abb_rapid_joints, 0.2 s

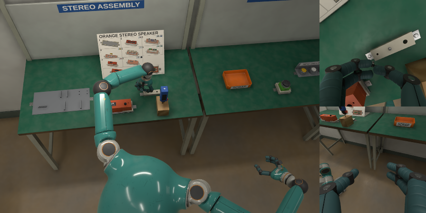R joints 144 132 -123 89 149 -71 6, 428 -506 128, 47 67 -58, 82 -57 0, 62, tips 0 -40 145, 12 39 147, -12 39 147. L joints 126 66 -99 76 -77 82 -54, 620 291 59, 0 10 -99, 3 -99 -10, 0, tips 0 10 129, 12 -10 131, -12 -6 129. Torso joints 346. Base. Camera -320 -147 1591, 49 17 -86, 40 -91 5
T_ROB_R: MoveAbsJ [144.0,132.4,-123.2,88.7,148.6,-71.0,6.0], vmax, fine, tool0;
T_ROB_R: g_MoveTo 61.7;
T_ROB_R: Set_thumb [0.0,-39.9,145.2];
T_ROB_R: Set_index [11.5,39.0,146.5];
T_ROB_R: Set_middle [-11.5,38.9,146.5];
T_ROB_L: MoveAbsJ [125.6,65.8,-99.1,75.9,-77.2,82.2,-53.9], vmax, fine, tool0;
T_ROB_L: g_MoveTo 0.5;
T_ROB_L: Set_thumb [0.0,9.7,129.3];
T_ROB_L: Set_index [11.5,-9.9,131.1];
T_ROB_L: Set_middle [-11.5,-6.0,129.2];
Set_torso [346.0];
Set_base [0.0,0.0,0.0];

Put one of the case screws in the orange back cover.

T_ROB_R: MoveAbsJ [144.0,132.4,-123.2,88.8,148.5,-71.0,6.1], vmax, fine, tool0;
T_ROB_R: g_MoveTo 62.1;
T_ROB_R: Set_thumb [0.0,-40.1,145.2];
T_ROB_R: Set_index [11.5,38.9,146.5];
T_ROB_R: Set_middle [-11.5,38.8,146.5];
T_ROB_L: MoveAbsJ [127.9,72.4,-99.3,82.7,-77.1,83.8,-53.4], vmax, fine, tool0;
T_ROB_L: g_MoveTo 0.0;
T_ROB_L: Set_thumb [0.0,8.0,127.6];
T_ROB_L: Set_index [11.5,-6.7,129.4];
T_ROB_L: Set_middle [-11.5,-6.1,129.3];
Set_base [0.0,0.2,0.0];
